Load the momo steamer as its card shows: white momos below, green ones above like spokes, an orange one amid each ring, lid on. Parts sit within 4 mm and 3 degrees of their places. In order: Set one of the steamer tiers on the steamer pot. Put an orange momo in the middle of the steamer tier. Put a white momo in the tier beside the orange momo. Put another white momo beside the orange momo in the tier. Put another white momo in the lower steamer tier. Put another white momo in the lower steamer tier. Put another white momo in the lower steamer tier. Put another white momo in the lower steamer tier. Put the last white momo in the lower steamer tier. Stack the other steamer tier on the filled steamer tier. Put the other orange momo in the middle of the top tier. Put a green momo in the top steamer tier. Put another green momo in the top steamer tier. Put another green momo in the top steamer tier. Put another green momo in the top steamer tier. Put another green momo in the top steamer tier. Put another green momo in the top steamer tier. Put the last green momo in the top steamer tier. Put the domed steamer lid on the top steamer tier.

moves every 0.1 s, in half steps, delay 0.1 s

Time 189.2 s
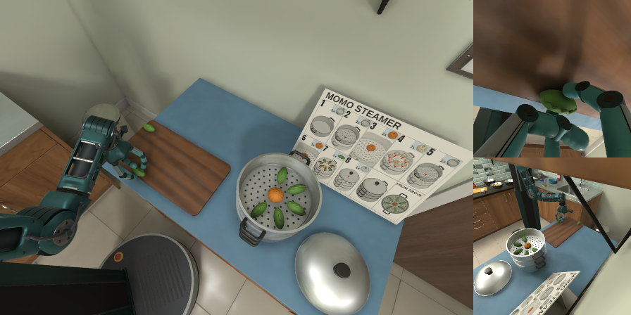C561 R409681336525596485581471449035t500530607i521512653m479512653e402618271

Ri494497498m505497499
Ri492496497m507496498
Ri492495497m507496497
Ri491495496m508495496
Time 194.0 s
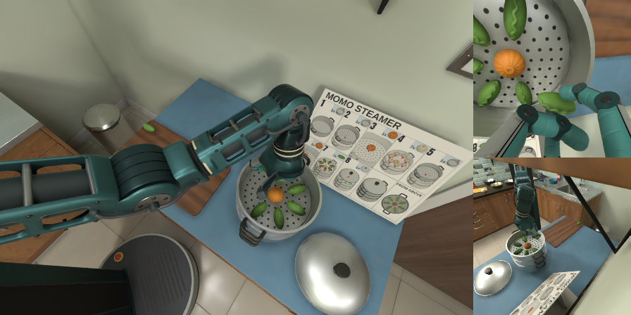C561 R522634312487596526458471586031t500530607i517510652m482511652e464580282

R499560502
R500550500
R502540501
R500528500
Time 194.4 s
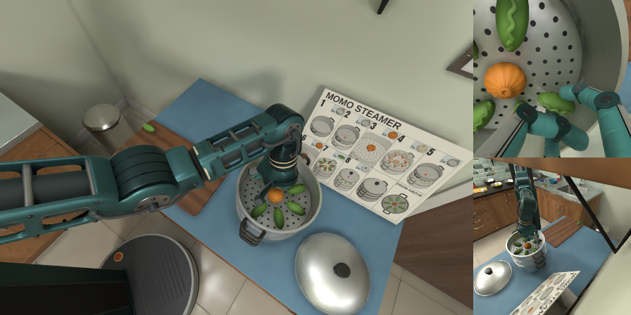C561 R522646313487596526458471586030t500530607i517510652m482511652e464581282

R500516500
R500508500
hold
hold
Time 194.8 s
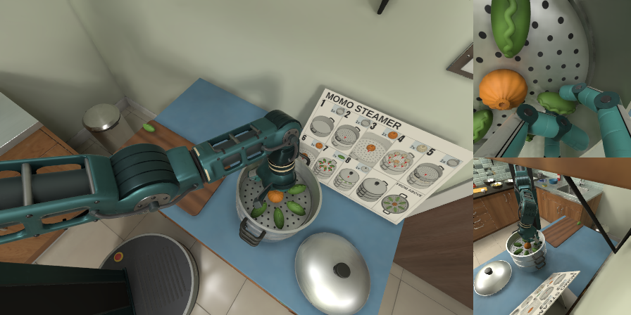C561 R522649313487596526458471586031t500530607i517510652m482511652e464580282

hold
Ri504503500m496503500
Ri509505499m490506499
Ri508505498m492505498
Ri510506499m490506499
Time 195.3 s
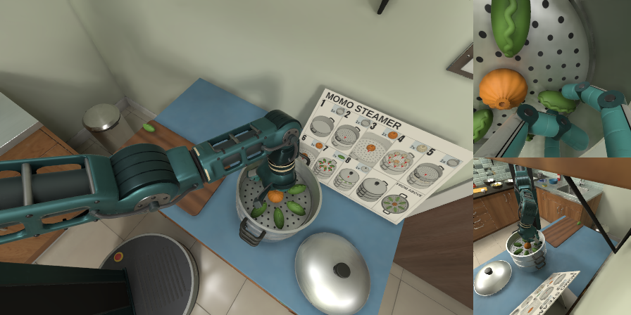C561 R522649313487596526458471586038t500530607i522513651m476514652e464580282

Ri505503501m497502501
Ri502501502m500500502
Rm502499501
hold
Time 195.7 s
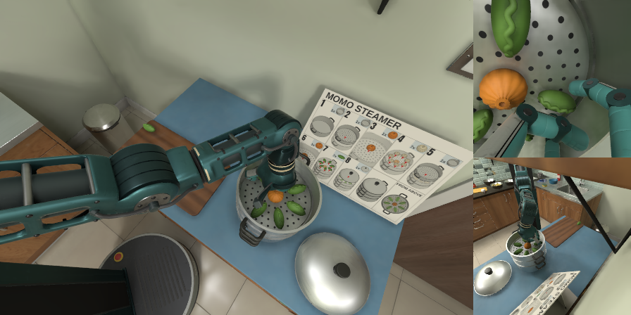C561 R522649313487596526458471586047t500530607i528516652m472516652e464580282

hold
hold
R500492500
R500480500
R500458500
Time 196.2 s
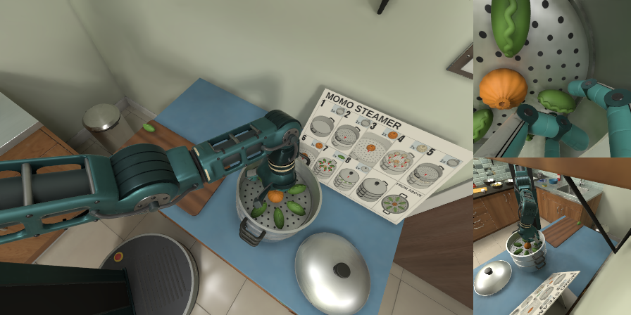C561 R522649313487596526458471586046t500530607i527516652m472516652e464580282

R500440500
R497432500
R491436505501498498500
R473452517505494494500
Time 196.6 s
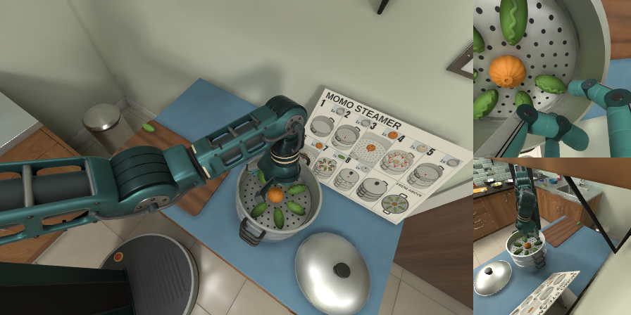C561 R522638313488596526458471586045t500530607i527516652m472516652e463581282

R453470531507490488500
R426488545513486482500
R406496559518482476500
R392502566519480477500
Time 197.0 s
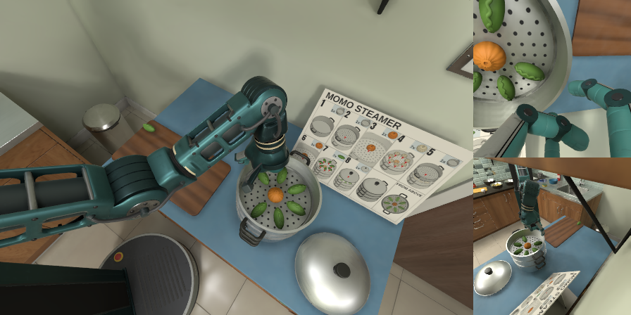C561 R513630319494595531450471581046t500530607i527516652m472516652e454591282

R390502569520478480500
R391504571517478486500
R393504572516478490500
R393506572512478495500
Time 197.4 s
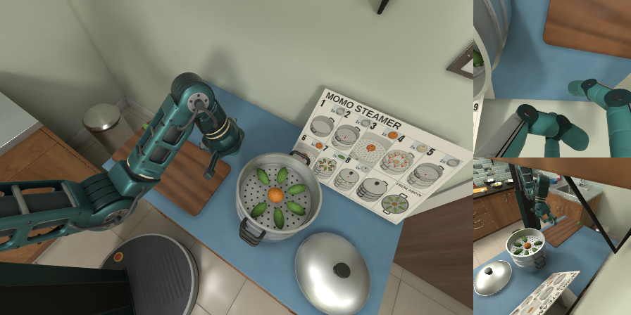C561 R491630333503590543434470569045t500530607i527516652m472516652e435605282

R394508570510478498500
R394512570507478501500
R393518572506478502500
R393526572502476504500
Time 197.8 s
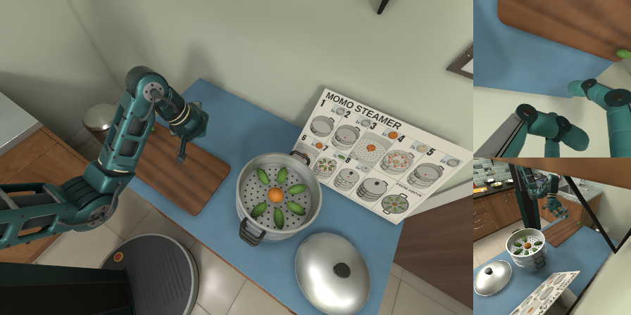C561 R468632348499587549423467555046t500530607i527516652m472516652e423610283

R394528573498476506500
R394528573494478508500
R394528576488478508500
R393528575478478510500
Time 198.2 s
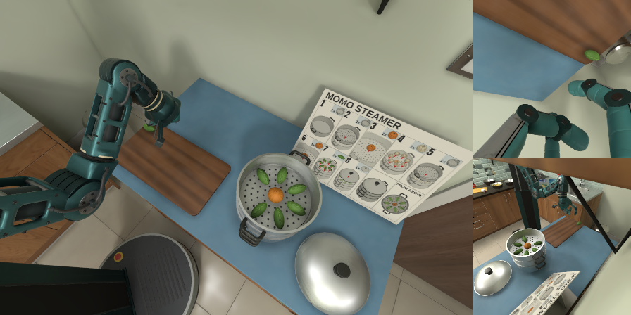C561 R445638363488587547417465543046t500530607i527516652m472516652e415609288

R396526574470480511500
R408522566467482509500
R424518556468484507500
R444512539473488504500
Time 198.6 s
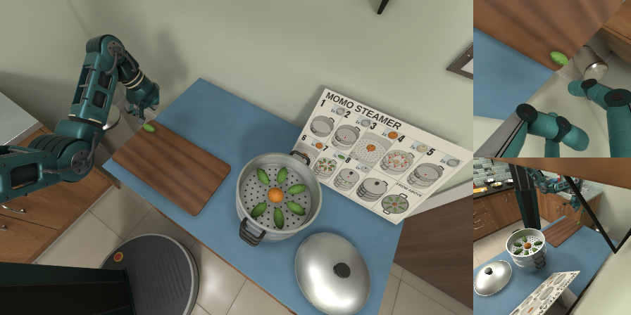C561 R424643378476593527413467537046t500530607i527516652m472516652e410598306

R464508524482494503500
R480504512492496501500
R492500504497498500500
R500500500
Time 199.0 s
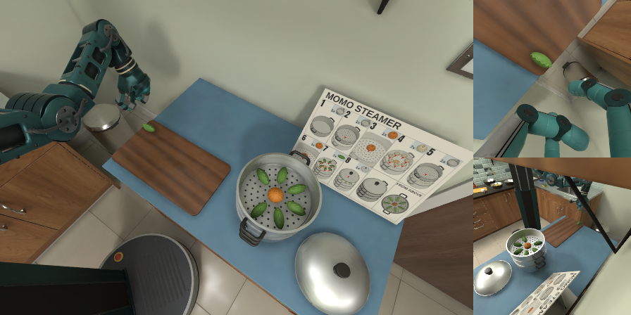C561 R415646384473596511411471536046t500530607i527516652m472516652e407585318

hold
hold
R500506500
R500518500e500518500
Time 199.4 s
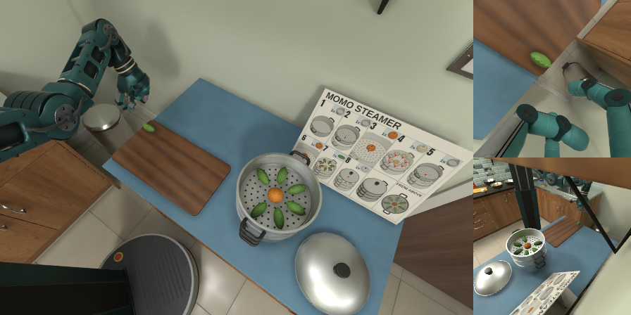C561 R415646384473596511411471536045t500530607i527516652m472516652e407585318

R501534498e500536500
R501548498e500546500
R500552500e500544500
R500552500e500542500
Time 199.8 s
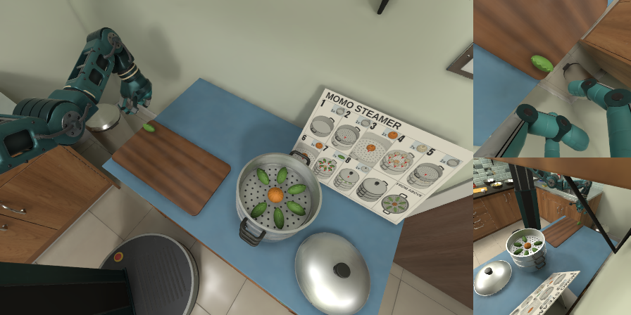C561 R415652383473596511411471536046t500530607i527516652m472516652e407591318

R500544500e500540500
R500538500e500540500
R500536500e500540500
R500538500e500540500
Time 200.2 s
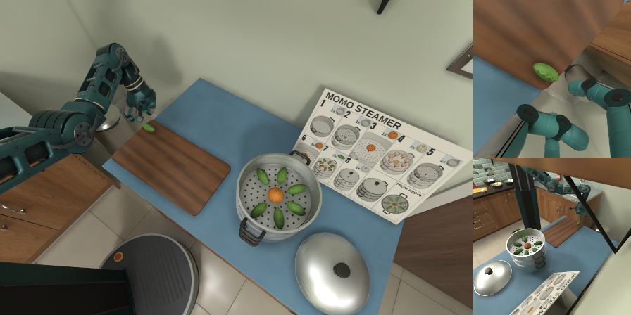C561 R415662384473596511411471536045t500530607i527516652m472516652e407599318

R500540500e500540500
R500538500e500540500
R500528500e500540500
Re500528500
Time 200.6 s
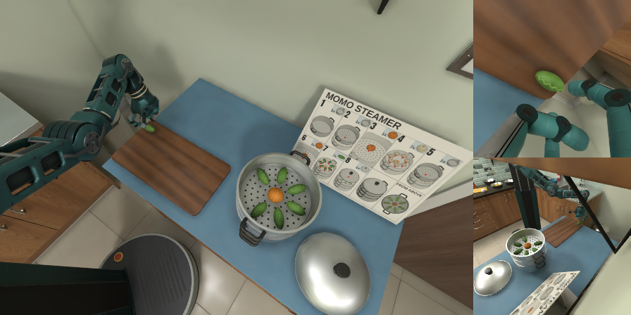C561 R415670384473596511411471536046t500530607i527516652m472516652e407608318

hold
R500500500
hold
hold
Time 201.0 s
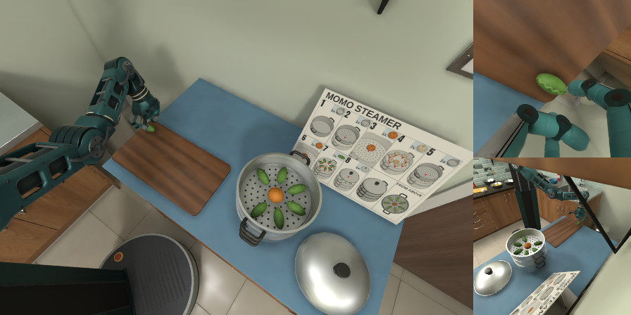C561 R415672384473596511411471536046t500530607i527516652m472516652e407611318

R501524498500498500500
R501548498500494500500
R501548498
R500532500
